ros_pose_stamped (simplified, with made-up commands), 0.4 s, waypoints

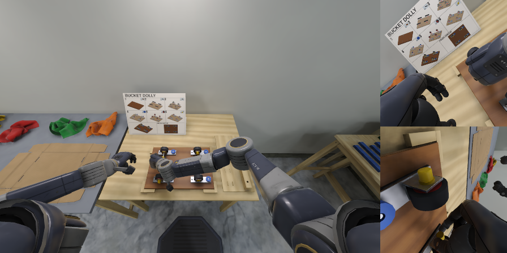R 464 168 60, 74 -16 -65, -1 97 -25, 4, tips 17 32 124, 16 58 126, 7 45 66, -10 42 58, -22 41 53. L 381 302 137, 0 0 -100, -100 0 0, 42, tips 15 -18 124, 24 -75 125, 6 -76 125, -10 -40 66, -21 -40 59. Base. Head 0 49. Camera 111 3 757, 66 0 -75, 0 -100 0
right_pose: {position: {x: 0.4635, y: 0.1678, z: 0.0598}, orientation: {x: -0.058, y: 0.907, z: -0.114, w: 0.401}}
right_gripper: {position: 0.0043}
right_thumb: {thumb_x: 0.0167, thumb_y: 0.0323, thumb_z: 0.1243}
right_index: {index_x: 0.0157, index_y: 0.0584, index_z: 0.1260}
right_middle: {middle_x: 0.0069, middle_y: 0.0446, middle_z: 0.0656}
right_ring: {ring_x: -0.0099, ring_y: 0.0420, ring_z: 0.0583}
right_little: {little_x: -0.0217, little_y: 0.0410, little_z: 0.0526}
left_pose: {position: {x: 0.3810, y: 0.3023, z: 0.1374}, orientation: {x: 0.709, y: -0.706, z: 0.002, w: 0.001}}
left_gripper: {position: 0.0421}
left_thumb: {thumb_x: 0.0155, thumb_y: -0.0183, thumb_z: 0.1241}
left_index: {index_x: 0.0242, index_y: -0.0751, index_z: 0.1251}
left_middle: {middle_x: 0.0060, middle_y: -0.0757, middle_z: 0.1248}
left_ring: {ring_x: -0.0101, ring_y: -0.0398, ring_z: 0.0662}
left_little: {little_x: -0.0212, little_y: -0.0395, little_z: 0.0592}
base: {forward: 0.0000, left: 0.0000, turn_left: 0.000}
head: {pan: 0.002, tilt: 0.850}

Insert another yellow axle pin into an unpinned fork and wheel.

right_pose: {position: {x: 0.4675, y: 0.1678, z: 0.0601}, orientation: {x: -0.058, y: 0.907, z: -0.114, w: 0.401}}
right_gripper: {position: 0.0000}
right_thumb: {thumb_x: 0.0168, thumb_y: 0.0388, thumb_z: 0.1225}
right_index: {index_x: 0.0168, index_y: 0.0513, index_z: 0.1239}
right_middle: {middle_x: 0.0069, middle_y: 0.0447, middle_z: 0.0657}
right_ring: {ring_x: -0.0100, ring_y: 0.0420, ring_z: 0.0583}
right_little: {little_x: -0.0209, little_y: 0.0410, little_z: 0.0522}
left_pose: {position: {x: 0.3810, y: 0.3021, z: 0.1375}, orientation: {x: 0.709, y: -0.706, z: 0.002, w: 0.001}}
left_gripper: {position: 0.0422}
left_thumb: {thumb_x: 0.0153, thumb_y: -0.0182, thumb_z: 0.1241}
left_index: {index_x: 0.0242, index_y: -0.0749, index_z: 0.1251}
left_middle: {middle_x: 0.0060, middle_y: -0.0756, middle_z: 0.1248}
left_ring: {ring_x: -0.0101, ring_y: -0.0399, ring_z: 0.0656}
left_little: {little_x: -0.0209, little_y: -0.0395, little_z: 0.0592}
head: {pan: 0.000, tilt: 0.849}
